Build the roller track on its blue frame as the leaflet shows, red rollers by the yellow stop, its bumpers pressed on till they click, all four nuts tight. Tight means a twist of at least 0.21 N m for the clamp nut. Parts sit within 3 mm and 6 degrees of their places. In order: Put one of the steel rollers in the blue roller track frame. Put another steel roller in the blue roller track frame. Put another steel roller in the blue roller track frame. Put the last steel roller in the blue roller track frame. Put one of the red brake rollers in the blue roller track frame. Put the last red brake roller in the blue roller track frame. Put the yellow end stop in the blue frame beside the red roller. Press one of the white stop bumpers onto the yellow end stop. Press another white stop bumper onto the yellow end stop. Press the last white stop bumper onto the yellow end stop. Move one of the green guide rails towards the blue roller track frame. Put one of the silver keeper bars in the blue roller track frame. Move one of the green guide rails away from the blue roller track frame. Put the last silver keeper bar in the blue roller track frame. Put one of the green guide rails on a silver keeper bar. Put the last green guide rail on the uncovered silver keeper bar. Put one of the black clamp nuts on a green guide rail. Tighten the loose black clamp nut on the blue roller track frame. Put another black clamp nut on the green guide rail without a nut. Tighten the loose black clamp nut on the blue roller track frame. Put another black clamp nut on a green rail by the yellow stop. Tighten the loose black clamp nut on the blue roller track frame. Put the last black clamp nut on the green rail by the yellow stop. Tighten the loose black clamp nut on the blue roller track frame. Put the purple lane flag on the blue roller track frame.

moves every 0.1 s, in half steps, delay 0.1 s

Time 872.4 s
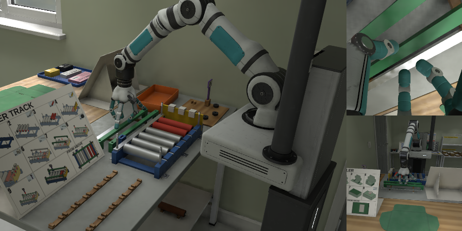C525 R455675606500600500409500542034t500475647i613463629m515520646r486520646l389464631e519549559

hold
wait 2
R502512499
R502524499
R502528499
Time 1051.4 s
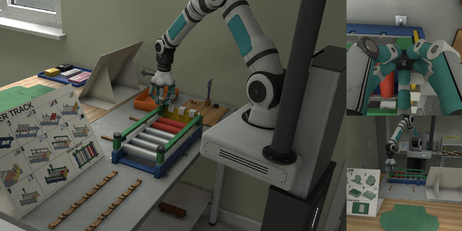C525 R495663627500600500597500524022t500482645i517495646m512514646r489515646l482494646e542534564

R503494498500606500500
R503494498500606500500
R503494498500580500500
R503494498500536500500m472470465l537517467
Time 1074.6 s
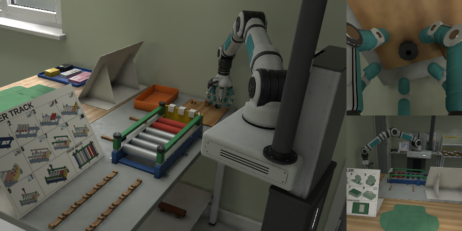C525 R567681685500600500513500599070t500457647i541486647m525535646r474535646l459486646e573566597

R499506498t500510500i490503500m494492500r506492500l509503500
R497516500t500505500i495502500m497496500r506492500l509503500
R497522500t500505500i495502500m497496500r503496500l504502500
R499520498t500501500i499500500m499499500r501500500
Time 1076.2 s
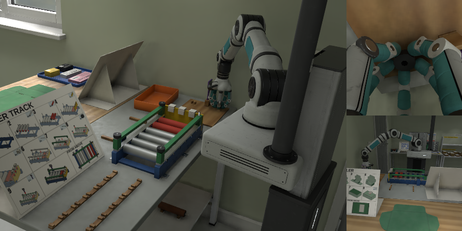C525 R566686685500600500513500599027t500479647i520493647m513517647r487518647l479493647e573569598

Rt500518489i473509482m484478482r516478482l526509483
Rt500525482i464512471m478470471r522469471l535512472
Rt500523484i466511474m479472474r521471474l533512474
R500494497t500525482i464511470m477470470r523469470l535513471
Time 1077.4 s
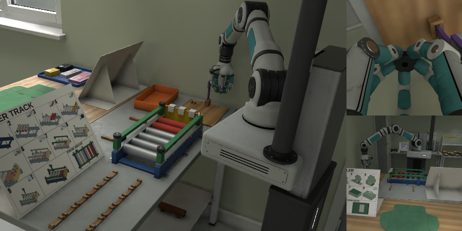C525 R566662684500600501510499600021t500483645i517495646m512515646r488516646l483493645e573557593

R470440427499438498500
R465468413500422500500
R467488416500414500500
R470494427497412500500i461510467m474469467r525467466l535516469
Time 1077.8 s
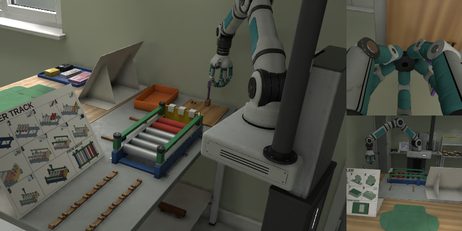C525 R560652669500600501462499592021t500483645i517495646m512515646r488516646l483493645e571540582

R475496436497410500500
R477498442500408500500
R479498445500410500500
R480498449498410501500
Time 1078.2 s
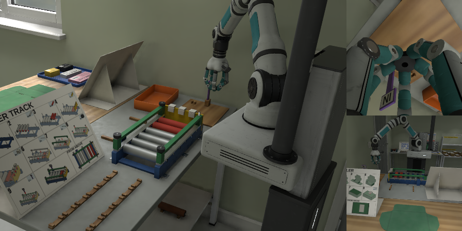C525 R555652655500600501413500548021t500483645i517495646m513515646r489516646l482494645e569532573

R480498452498410501500m473470466
R482498451500410500500
R480498449500410500500
R480498449500410500500
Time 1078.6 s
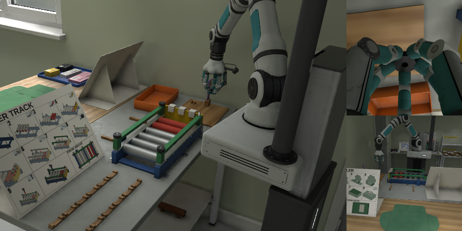C525 R551652647500600500400500492021t500483645i517495646m513515646r489516646l482494645e568527567

R482498448500410500500
R481498446500410500500
R477498442500410500500
R476496437500410500500
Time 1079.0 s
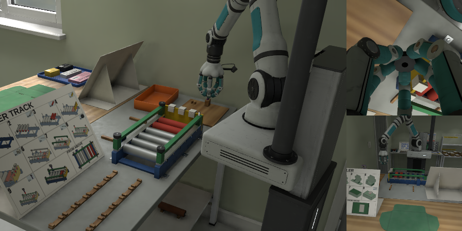C525 R547652635500600500427500432021t500483645i517495646m513515646r489516646l482494645e567523561

R472496425500410500500t500525482m472470466l535516469
R467500416498412501500
R465508413498424501500
R467514419500440500500
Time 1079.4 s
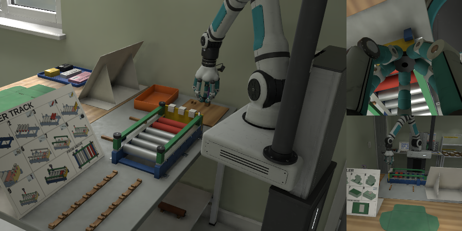C525 R539652618500600500492500400021t500483645i517495646m512515646r489516646l482494645e566518551

R479520445500462500500
R492522473498480501500
R498516491498492501500
hold
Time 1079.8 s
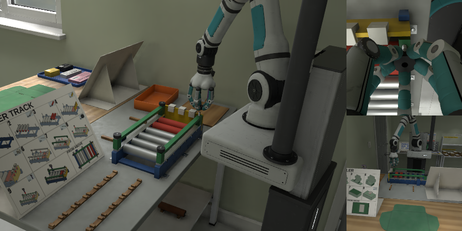C525 R535656608500600500517500401021t500483645i517495646m512515646r489516646l482494645e564517547

Rm471471466
R502498499500500500500
hold
hold
Ri462509468l535517469
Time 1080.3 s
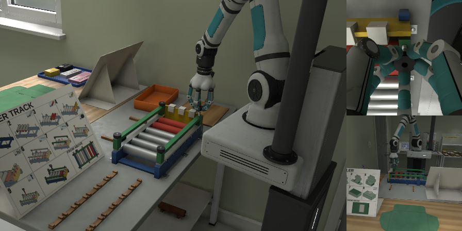C525 R535657608500600500518500402022t500483645i517495646m512515646r488516646l482494645e564517548

R503498500
hold
R503500500
hold
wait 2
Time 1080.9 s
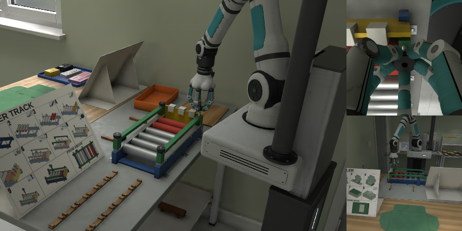C525 R536657608500600500518500402022t500483645i517495646m512515646r488516646l482494645e564517548

R503504500
R502510503
R502516503
R501518502t500524483m470471465r525466465l535518469
R502518499
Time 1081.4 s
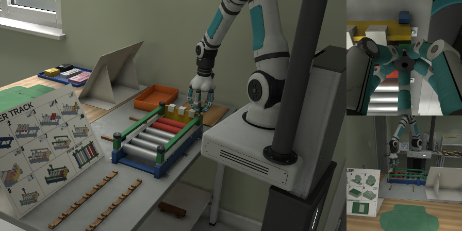C525 R536659608500600500518500402022t500483644i517495646m512515646r488516646l482494645e563518550

R502516499
hold
hold
hold
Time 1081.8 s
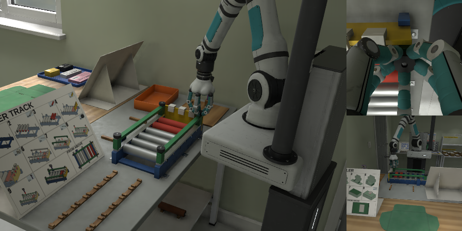C525 R536662608500600499518499402022t500483645i517495646m512516646r488516646l482494645e562519552

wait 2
R503500500500544500500
R503500500500588500500i462508469m471471466l535519468
R501500502502604499500
R500500500502606499500
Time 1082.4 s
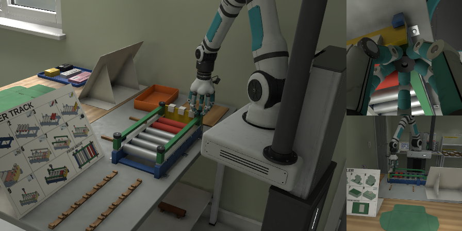C525 R536662608500600499487499401022t500483644i517495646m512516646r488516646l482494645e562519552

R500500500503606500500
R501500502501608502500
R500500503500608500500
R500500503500606500500
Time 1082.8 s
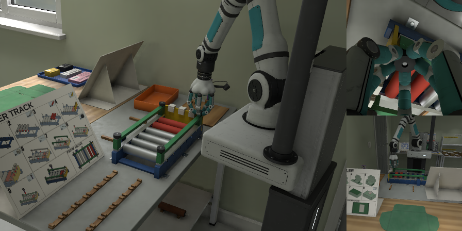C525 R536662608500600500420499440022t500483645i517495646m512515646r489517646l482495645e562519552

R500500503502606499500
R500500503502606499500t501524484i463509469m469472465r524466464l535517468
R498500504502606499500
R499500506500606500500
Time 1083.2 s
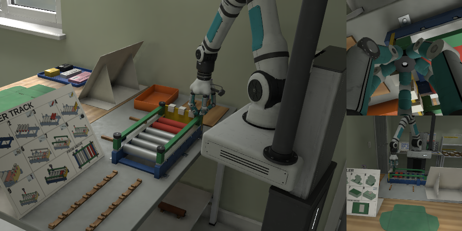C525 R536662608500600500403500524022t500483645i517494646m513515646r489517646l482495645e562519552

R499498506500606500500
R501498507500608500500
R501500507502608499500
R502498506502606499500
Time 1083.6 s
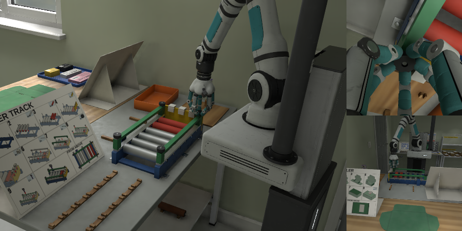C525 R536662607500600499440501580021t500483645i517494646m513515646r489516645l482494645e562519552

R502498506502606499500t501524483m468473465r524465464
R502498506500606500500
R502498506500606500500
R505498506502608499500t501525483l535518469
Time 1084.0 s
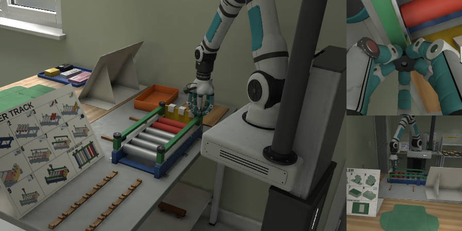C525 R535662608500600499524501597021t500482645i517494646m512515645r489516645l482494645e562519552

R504498505502608499500
R504498505500606500500
R505498503500606500500
R505498503502606499500
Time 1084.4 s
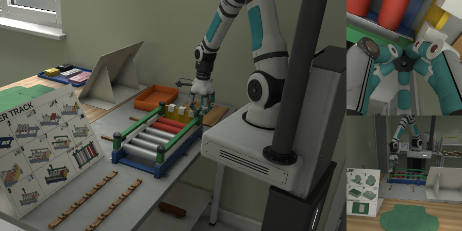C525 R535662608500600499581500559021t500482645i517494646m512515645r488516645l482493646e562519552

R505498503502606499500
R505498503500608500500t501525483i464510470m469473466r525467465l535519469
R504498502500608500500
R504498502502606499500
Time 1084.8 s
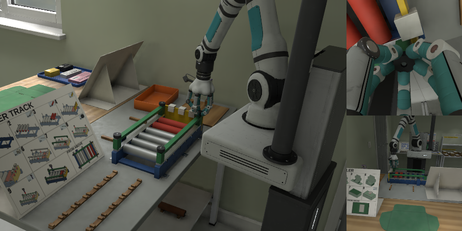C525 R535662608500600499599500484021t500482645i517494645m511515645r488516646l482493646e562519552

R504498502502606499500
R504498502500578500500
R503498500500536500500
R503498500
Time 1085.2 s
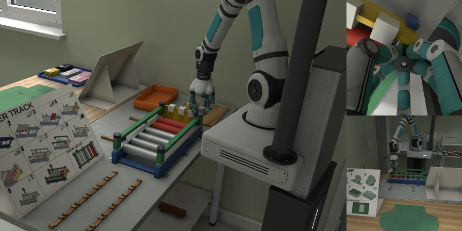C525 R535662608500600499564500423022t500483645i517495645m511516645r488516646l482493646e562519552

Ri464508471r525466464l535520468
R503498500500500500500t501523484i466509472m471472467r525467466l535518469
R503496500t500512493i481504489m485485488r514482487l518510488
R502494499500498500500t500499500i499500500m499500500r500499500l501500500
R503492498500494500500i501500500m500501500r500501500l499500500
R502492496500490500500
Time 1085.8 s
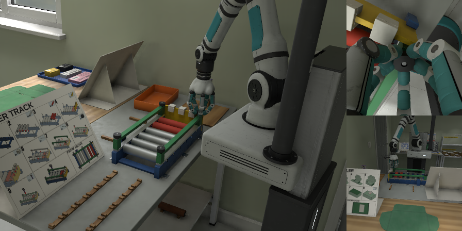C525 R535662608500600499561499421025t500481645i518495646m512516646r487517647l481493646e562519552

R502492496500482500500t500500499i500500499m500500499r500500499l500501499
R502494496500470500500t500499499i500500499m500501499r500500499l500501499
R502498499500446500500t500497499i502499499m502503499r498503499l497500499
R502498499500418500500t500497500i502498499
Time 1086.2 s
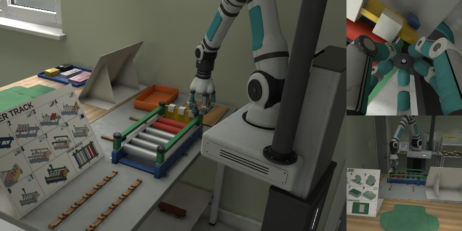C525 R536661608500600499574499433027t500479645i521495646m512518646r486518646l479492646e562518551

R502498499501400502500i502498499
R502498499500394503500i503498501m501501501r500501501
R502500499498394501500t500498501i503499501m501501501r500501501l499500501
R502500499500394500500t500498501m501501501l499500501
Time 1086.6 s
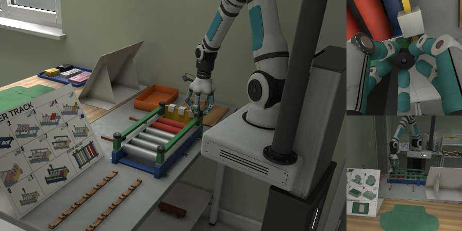C525 R536661608500600499600500490033t500477645i522493645m514520645r485520646l476492646e562518551

R502498499500394500500t500498501l499500501
R502498499500394500500
R502498499501394502500t500499500i501500500
R502500499500396503500t500499500
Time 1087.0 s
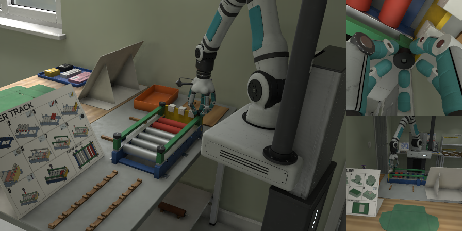C525 R536661608501600499577500564035t500475646i524492646m515521646r485521646l475492647e562518551

R503498500500396500500
R501498502500394500500
R500498500500394500500
R502500499500394500500
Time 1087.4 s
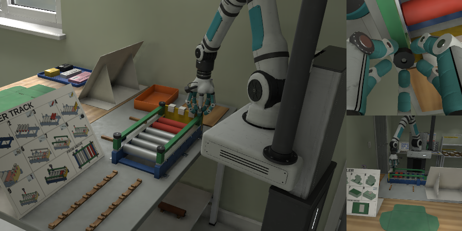C525 R535661608500600500500500600036t500474646i525492646m515521646r485521646l475492647e562518551

R502500499500394500500
R502498499498394501500
R502498499498394501500
R502498499500394500500
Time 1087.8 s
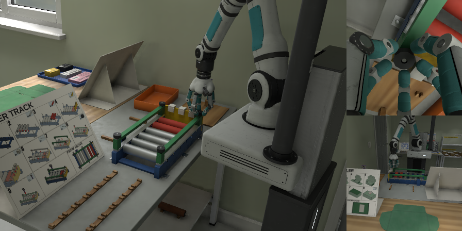C525 R535661608500600499429501571036t500474646i525492646m515521646r485521646l475492647e562519551

R502498499501394502500
R502498499501394502500
R502500499500396500500
R502500499500394500500
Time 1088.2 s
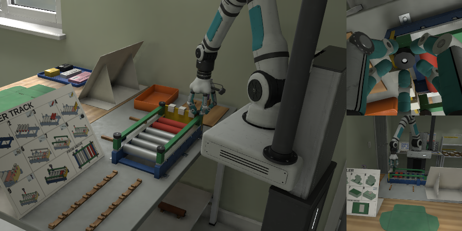C525 R536661608500600500400500500036t500474646i525492646m515521646r485521646l475492647e562518551

R502498499500394500500
R502498499500394500500
R502498499500394500500
R502498499501394502500
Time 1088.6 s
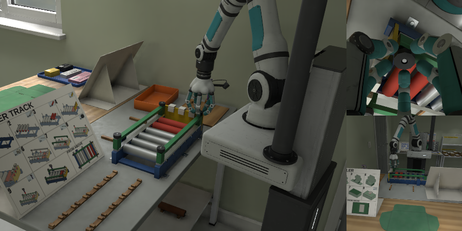C525 R535661608500600499430500429036t500474646i525492646m515521646r485521646l475492647e562518551

R502498499501396502500
R502498499500396500500
R502500499500412500500
R503504500500438500500
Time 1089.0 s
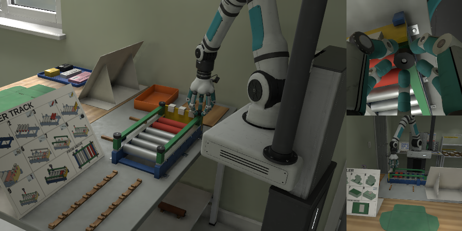C525 R535661608500600500499500400036t500474646i525492646m515521646r485521646l475492647e562518551

R503504500500466500500
hold
hold
hold
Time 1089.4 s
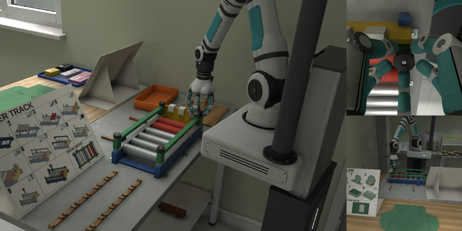C525 R536662608500600500520500402036t500474646i525492646m515521646r485521646l475492647e562519552

Rt500503500i497501500m498497500r502497500l504501500
R502498499500502500500t500506500i496501500l505502500
R502498499500508500500t500504500i496501500m497496500r503496500l505502500
R502498499500518500500t500504500i496501500m497496500r503496500l505502500
R502498499500550500500t500504500i496501500m497496500r501498500l505502500
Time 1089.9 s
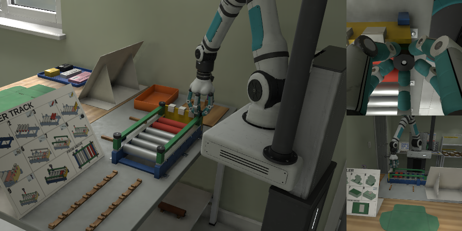C525 R536662608500600500516500401028t500478646i522493646m513518646r487519647l479493647e562519551

R502498499500586500500i496501500r499500500l501500499
R502500499500602500500t500504498i494502497m496495497r504493497l508502496
R502500499500606500500t500515491i478508486m486481486r515480486l524506485
R502500499500606500500t500524483i467511474m478471473r522471474l536510473
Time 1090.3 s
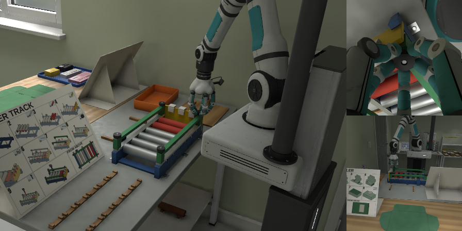C525 R536662608500600499456500410024t500480646i519493647m512516647r487517647l480495647e562519551

R502498499500606500500t500525482i465512471m477470470r522470472l538510470
R502496499500606500500t500526482i464513470m476470469r522470471l538509469
R502496499500606500500t500527481i464515469m475469467r523469469l540509467
R502496499502606499500i464515468m475469466r524469468l540508466
